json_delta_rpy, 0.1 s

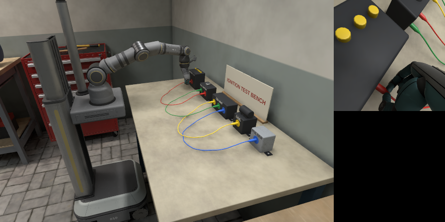R 610 108 34, 8 49 -87, -12 -86 -49, 0, tips 14 30 91, 16 44 92, 6 38 53. Base. Camera 155 -1143 535, 21 85 -47, 97 -26 -3

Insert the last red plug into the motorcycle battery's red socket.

{"arm": {"position": {"x": 0.8, "y": -0.1, "z": 0.2}}}
